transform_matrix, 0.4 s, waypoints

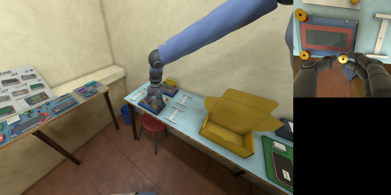R 657 19 67, 0 0 -100, -48 -88 0, 28, tips 0 -26 176, 15 25 178, -15 24 178. Base. Camera 141 8 581, 76 9 -64, 12 -99 0
matrix: 0.878 -0.478 -0.003 0.657 -0.478 -0.878 -0.001 0.019 -0.002 0.002 -1.000 0.067; gripper: 0.028; thumb: 0.000 -0.026 0.176; index: 0.015 0.025 0.178; middle: -0.015 0.024 0.178
base: 0.000 0.000 0.000

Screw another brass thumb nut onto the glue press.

matrix: 0.957 0.290 0.000 0.656 0.290 -0.957 -0.003 0.020 -0.001 0.003 -1.000 0.067; gripper: 0.027; middle: -0.015 0.024 0.177
